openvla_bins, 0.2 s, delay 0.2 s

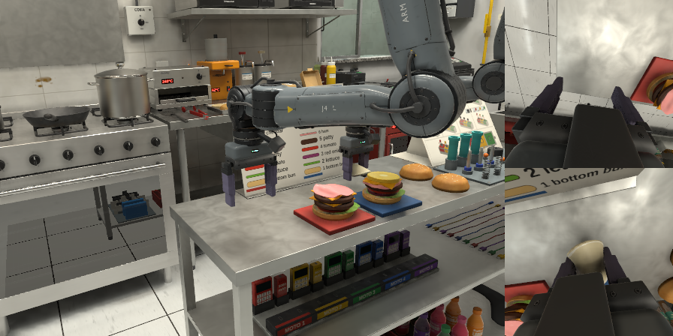R 318 19 1246, 3 95 30, 87 -18 47, 52. L -3 60 902, 3 95 30, 86 -18 47, 94. Base. Camera 1246, -3 -95 -30

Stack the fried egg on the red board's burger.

125 107 116 128 128 128 140 128 128 128 128 128 128 254 128 128 128
